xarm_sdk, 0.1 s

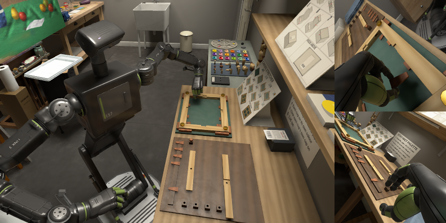R 382 -221 153, 8 50 -86, 14 85 51, 36, tips 15 22 124, 24 72 125, 6 72 125, -10 40 66, -22 39 59. L 59 638 69, 10 5 -99, -46 89 0, 9, tips 16 -31 124, 15 -65 125, 7 -44 68, -10 -41 60, -21 -40 55. Base. Camera 840 -385 926, -57 54 -61, 70 71 -3
right.set_servo_cartesian([381.8, -220.7, 152.6, 149.5, -0.2, 171.0])
right.set_gripper_position(316)
right.move_thumb(15.1, 21.6, 124.0)
right.move_index(23.7, 72.5, 125.1)
right.move_middle(6.0, 72.2, 125.2)
right.move_ring(-10.0, 40.2, 65.7)
right.move_little(-21.7, 38.9, 59.3)
left.set_servo_cartesian([58.9, 637.5, 69.4, -179.9, 6.7, -152.5])
left.set_gripper_position(79)
left.move_thumb(15.6, -30.5, 124.1)
left.move_index(15.5, -64.6, 124.9)
left.move_middle(6.5, -44.2, 68.2)
left.move_ring(-9.6, -41.4, 60.4)
left.move_little(-20.9, -40.3, 54.9)
base.move(0.0, 0.0, 0.0)

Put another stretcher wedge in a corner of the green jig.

right.set_servo_cartesian([382.0, -220.4, 152.5, 149.6, -0.2, 171.0])
right.set_gripper_position(315)
right.move_thumb(15.0, 21.7, 124.0)
right.move_index(23.7, 72.7, 125.1)
right.move_middle(6.0, 72.9, 125.2)
right.move_ring(-10.0, 40.3, 65.8)
right.move_little(-21.4, 38.9, 59.4)
left.set_servo_cartesian([47.4, 654.5, 48.2, -180.5, 6.7, -152.8])
left.set_gripper_position(0)
left.move_thumb(15.9, -34.1, 123.5)
left.move_index(15.9, -61.3, 124.3)
left.move_middle(6.4, -43.7, 68.6)
left.move_ring(-9.7, -41.0, 60.5)
left.move_little(-20.6, -40.3, 54.9)
base.move(0.1, -0.1, 0.0)
